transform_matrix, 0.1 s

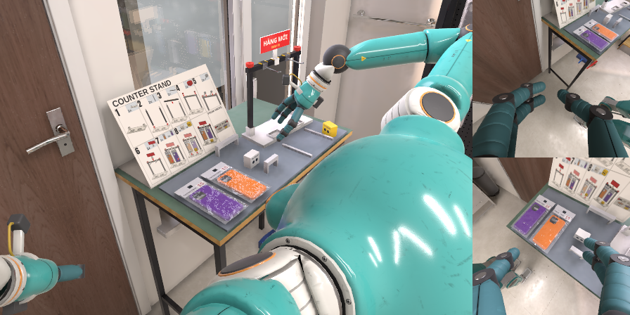R 408 -325 221, 45 39 -81, 62 -78 -3, 100, tips 0 -59 146, 12 58 147, -12 58 147. L 383 333 245, 48 -47 -74, -70 -71 0, 18, tips 0 18 145, 12 -17 147, -12 -16 147. Base. Camera -94 421 713, 56 -62 -55, -76 -65 -3
right matrix: 0.645 0.620 0.447 0.408 0.486 -0.784 0.386 -0.325 0.590 -0.032 -0.807 0.221; gripper: 0.100; thumb: 0.000 -0.059 0.146; index: 0.012 0.058 0.147; middle: -0.012 0.058 0.147
left matrix: 0.525 -0.704 0.478 0.383 -0.523 -0.710 -0.471 0.333 0.671 -0.003 -0.741 0.245; gripper: 0.018; thumb: 0.000 0.018 0.145; index: 0.012 -0.017 0.147; middle: -0.012 -0.016 0.147
base: 0.000 0.000 0.000

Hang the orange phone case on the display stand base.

right matrix: 0.750 0.525 0.404 0.430 0.432 -0.850 0.302 -0.312 0.501 -0.052 -0.864 0.198; gripper: 0.101; middle: -0.012 0.059 0.147
left matrix: 0.525 -0.704 0.478 0.383 -0.523 -0.710 -0.471 0.334 0.671 -0.003 -0.741 0.245; gripper: 0.017; index: 0.012 -0.016 0.147; middle: -0.012 -0.017 0.147
